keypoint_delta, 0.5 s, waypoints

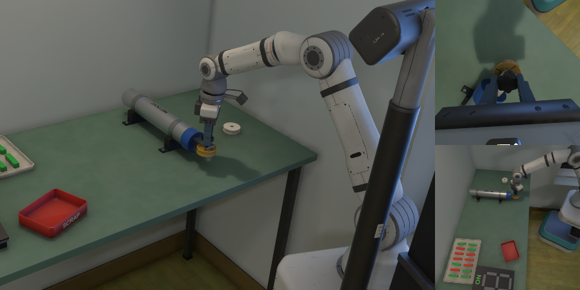R 50 804 1498, 0 100 -1, -13 -1 -99, 32. Camera 900, 5 48 88, 100 -10 0

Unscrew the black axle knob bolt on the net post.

R499498499478500462523501540
